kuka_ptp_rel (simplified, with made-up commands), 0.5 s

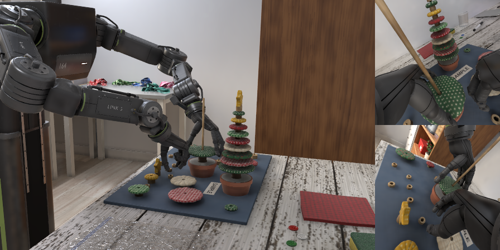R joints 60 45 -88 101 65 -35 11, 486 -80 52, -7 11 -99, 64 76 4, 25, tips 13 20 105, 20 58 106, 6 58 105, -9 34 55, -18 33 50. L joints 68 29 -93 93 40 -45 79, 552 -5 83, -7 -34 -94, -98 18 1, 81, tips 13 13 102, 17 -90 104, 3 -90 105, -11 -84 102, -24 -84 88. Torso joints 749. Base. Camera 843 -1085 409, -29 93 -22, 95 30 1

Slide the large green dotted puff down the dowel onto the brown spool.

R: PTP_REL {A1 0.01, A2 -0.01, A3 0.00, A4 -0.03, A5 0.05, A6 0.01, A7 -0.04}
R: GRIP(25.9)
L: PTP_REL {A1 -0.25, A2 -0.26, A3 -0.01, A4 -0.42, A5 -0.20, A6 0.18, A7 0.00}
L: SET_thumb({thumb_x 0.1, thumb_y 14.1, thumb_z -3.4})
L: SET_index({index_x 0.3, index_y -9.6, index_z -3.5})
L: SET_middle({middle_x 0.0, middle_y -8.0, middle_z -1.9})
L: SET_ring({ring_x -0.5, ring_y -3.8, ring_z -0.3})
L: SET_little({little_x 0.0, little_y -1.4, little_z -1.9})
